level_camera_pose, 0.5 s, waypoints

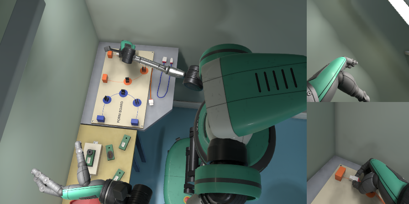R -234 1402 908, -34 94 10, 14 -5 99, 3, tips 17 34 124, 17 57 125, 6 46 63, -10 44 55, -22 42 51. L -265 738 179, -58 -2 82, 82 0 58, 96, tips 15 12 123, 21 -106 124, 4 -106 125, -13 -107 122, -28 -104 102. Base. Camera 1440, -4 91 41, 100 4 0
R442851477466594510514495599003t500500500i500500500m500500500r500500500l500500500 L434685295442498582582500558096t500500500i500500500m500500500r500500500l500500500 B500500500

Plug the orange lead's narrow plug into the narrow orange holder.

R437850477466593509514495599000t501515495i502485494m500499500r500499501l501499501 L434684295442498582582500558096
